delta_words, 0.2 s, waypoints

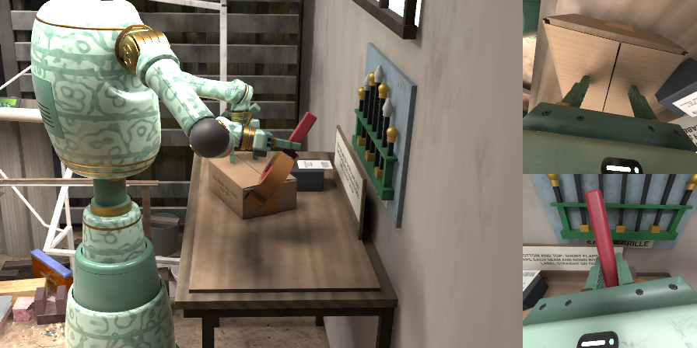R 109 617 1710, 99 17 3, 8 -24 -97, 22. L -41 759 1977, 9 98 -19, 90 0 43, 70. Base. Camera 1693, 1 38 92, 100 -2 0

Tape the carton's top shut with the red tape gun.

R left 10 up 35 away 17 tipaway 9 ccw 10 tipright 13 close 22 L down 3 near 1 tipaway 0 close 1 B500500500
